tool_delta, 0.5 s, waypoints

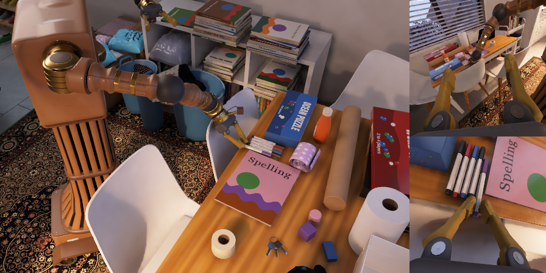R 141 1053 1056, 64 69 -35, -47 -1 -88, 11. L -179 749 1424, 46 13 -88, -88 -7 -47, 100. Camera 1072, 0 69 72, 100 1 0

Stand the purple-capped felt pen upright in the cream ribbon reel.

R592548467499503559489 L500500500500500500500
